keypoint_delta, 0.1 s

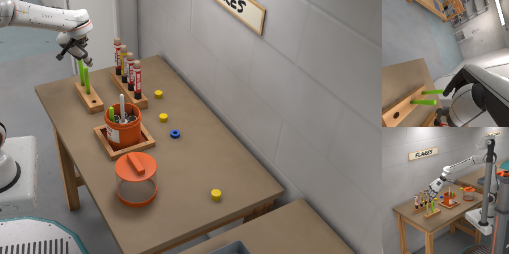R -361 995 1541, 32 89 34, -75 2 66, 21, tips 21 37 177, 21 96 178, 9 62 105, -14 57 94, -31 56 85. Camera 1192, 3 65 76, 100 -5 0

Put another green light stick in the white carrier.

R499502500505498500497497506t500500499i500500500m500500500r500500500l500500500
